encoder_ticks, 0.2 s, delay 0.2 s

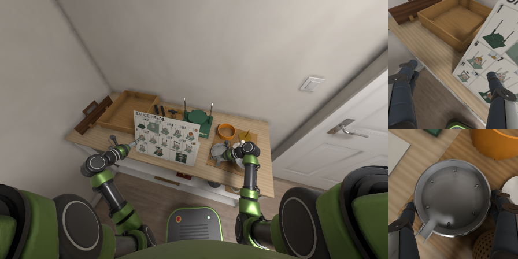R joints 16 -7 107 48 -101 54, 481 -212 30, 44 15 -88, 33 -94 0, 126, tips 0 -80 143, 12 77 145, -12 71 146. L joints 35 -12 131 50 -85 69, 490 370 191, 70 25 -67, 34 -94 0, 126, tips 0 75 145, 12 -74 147, -12 -74 147. Torso joints 659. Base. Head -3 54. Camera 106 -3 835, 59 -3 -81, -5 -100 0
2229,1971,3266,2598,896,2663,126,0,-80,143,12,77,145,-12,71,146,2445,1917,3538,2621,1078,2829,126,0,75,145,12,-74,147,-12,-74,147,659,0,0,2048,2017,2658

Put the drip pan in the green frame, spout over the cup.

2225,1975,3288,2602,882,2686,114,0,-49,152,12,51,152,-12,46,151,2445,1917,3538,2621,1078,2828,126,0,75,145,12,-74,147,-12,-74,147,659,0,0,2048,2017,2658
